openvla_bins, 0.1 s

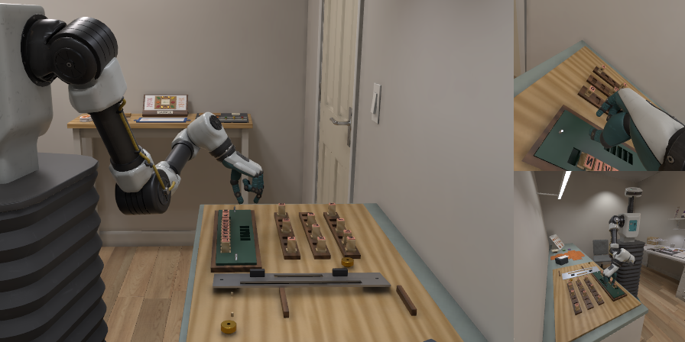R -22 74 1509, 2 96 27, 100 -3 4, 14, tips 15 27 125, 16 67 125, 6 45 70, -10 40 63, -21 40 58. Base. Camera 546, 1 -97 -26

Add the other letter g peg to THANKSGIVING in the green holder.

143 126 135 128 126 129 37 128 128 128 127 128 128 128 128 128 128 128 128 128 128 128 128 128 128
